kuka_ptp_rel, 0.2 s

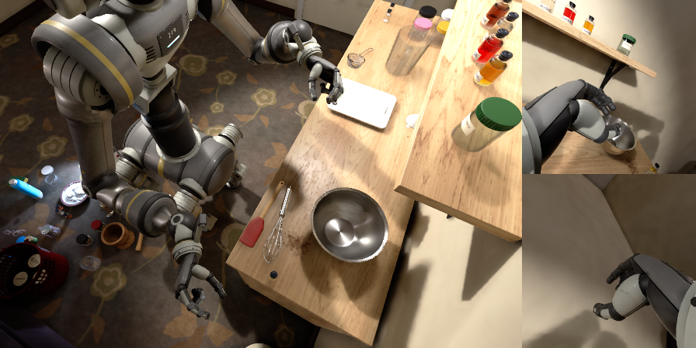R joints 5 24 10 117 111 43 -35, 570 -440 184, 98 -17 -7, -11 -85 52, 24, tips 13 14 104, 13 65 105, 5 36 63, -9 34 56, -18 33 50. L joints 33 27 -11 133 45 -54 70, 573 67 280, 24 -92 -30, -97 -19 -18, 21, tips 13 -24 103, 19 -57 105, 5 -58 104, -8 -33 56, -18 -33 50. Torso joints 205. Camera 660 -403 769, -22 40 -89, 88 47 0

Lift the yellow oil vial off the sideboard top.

R: PTP_REL {A1 -1.73, A2 4.18, A3 -0.97, A4 -3.19, A5 -2.17, A6 -5.81, A7 5.47}
R: GRIP(25.6)
L: PTP_REL {A1 2.48, A2 0.90, A3 -1.88, A4 -0.74, A5 0.46, A6 -2.74, A7 -0.50}
L: GRIP(27.6)
L: SET_thumb({thumb_x -0.3, thumb_y 2.8, thumb_z 0.7})
L: SET_index({index_x 0.6, index_y -1.6, index_z 0.3})
